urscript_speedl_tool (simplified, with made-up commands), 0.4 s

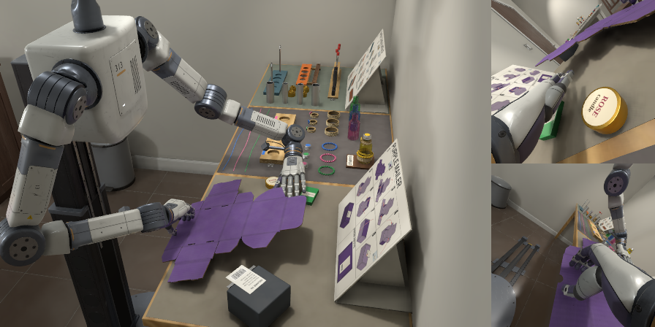R -247 928 1141, 10 95 29, 29 -31 91, 41, tips 16 18 125, 21 74 126, 4 74 125, -12 75 122, -27 77 109. L 123 953 1306, 7 92 -38, 18 36 91, 30, tips 56 -104 75, 27 -144 96, 5 -154 102, -18 -145 98, -40 -122 85. Base. Camera 1765, -2 53 85, 100 3 0

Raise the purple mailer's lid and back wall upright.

right: speedl(in_tool([0.000, 0.000, 0.000, 0.00, 0.00, 0.00]), a=5)
right: rq_move(138)
right: set_thumb([-0.001, 0.003, -0.004])
right: set_index([0.000, 0.000, 0.000])
right: set_middle([0.000, 0.000, 0.000])
right: set_ring([0.000, 0.000, 0.000])
right: set_little([0.000, 0.000, 0.000])
left: speedl(in_tool([0.016, -0.156, 0.093, 0.00, 0.00, 0.00]), a=5)
left: rq_move(175)
left: set_thumb([0.000, 0.000, 0.000])
left: set_index([0.000, 0.000, 0.000])
left: set_middle([0.000, 0.000, 0.000])
left: set_ring([0.000, 0.000, 0.000])
left: set_little([0.000, 0.000, 0.000])
set_base([0.000, 0.000, 0.000])
